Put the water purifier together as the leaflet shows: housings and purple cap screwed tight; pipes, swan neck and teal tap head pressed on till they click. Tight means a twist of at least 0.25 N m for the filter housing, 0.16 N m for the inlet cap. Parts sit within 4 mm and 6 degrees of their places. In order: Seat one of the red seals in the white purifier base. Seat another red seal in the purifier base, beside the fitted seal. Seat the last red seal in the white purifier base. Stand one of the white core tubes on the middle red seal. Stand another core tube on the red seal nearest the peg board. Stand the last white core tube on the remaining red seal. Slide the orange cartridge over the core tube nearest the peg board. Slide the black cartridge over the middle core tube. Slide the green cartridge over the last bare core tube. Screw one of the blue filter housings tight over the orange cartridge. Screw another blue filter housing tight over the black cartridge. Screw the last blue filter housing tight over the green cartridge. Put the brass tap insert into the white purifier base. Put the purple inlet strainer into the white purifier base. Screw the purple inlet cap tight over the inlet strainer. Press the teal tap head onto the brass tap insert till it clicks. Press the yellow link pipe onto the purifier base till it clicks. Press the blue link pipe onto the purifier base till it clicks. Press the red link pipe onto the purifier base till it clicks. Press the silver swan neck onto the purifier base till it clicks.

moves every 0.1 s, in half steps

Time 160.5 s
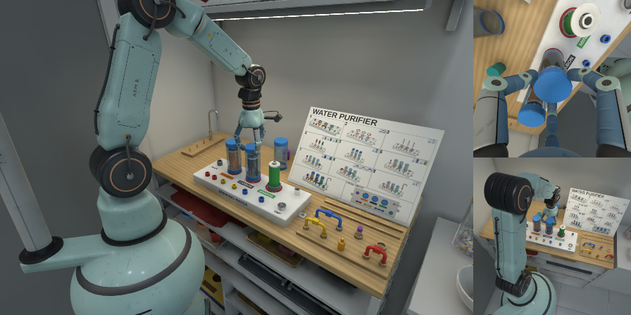C529 R509608461500600500430500429051t500468646i530517646m470517646e450494420

R496502499500492500500t500509498i488495497m511494497
R496502499500480500500t500499500i501500500m500501500
R496502499500462500500t500497500i502501500m498502500
R498502500500430500500t500496500i504502500m497503500
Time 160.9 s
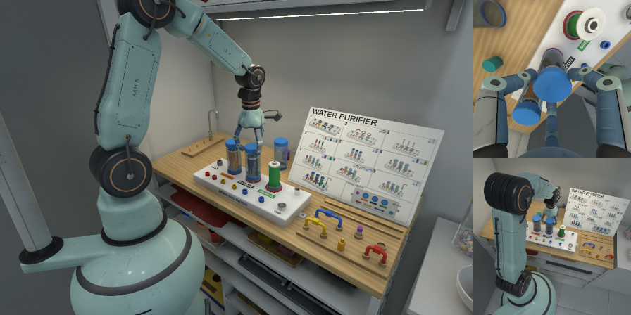C529 R508608461500600500442500419055t500465646i532517646m469517646e450494420

R498502500498402500500t500493500i505504500m494504500
R498500502498392500500t500493500i505503501m495503501
R500500502500390500500t500495500i503502500
R500500500500390500500i501501500
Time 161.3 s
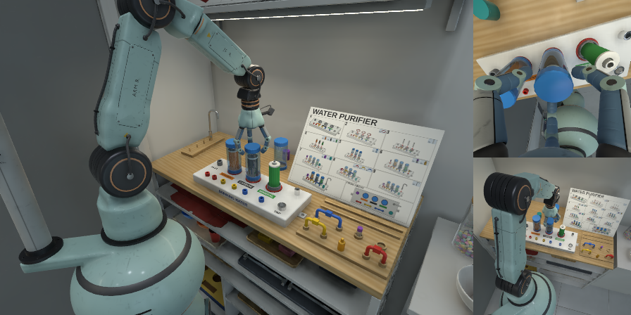C529 R508608461500600500517500401068t500458646i536521647m464521647e450494420

R500500498500390500500
R498500500500388500500
R498500500500390500500
R500500500500390500500
